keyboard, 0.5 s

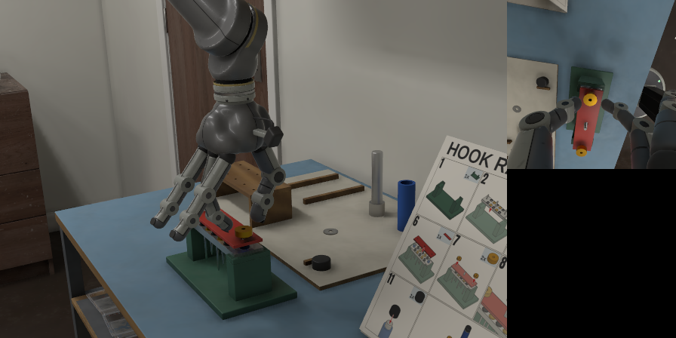R -38 397 1018, 0 100 -1, -84 -1 -55, 34, tips 0 -30 176, 30 122 159, 0 28 178, -30 123 159. Base. Camera 540, -2 31 95, 100 5 0

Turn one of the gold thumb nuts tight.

> q63 j1
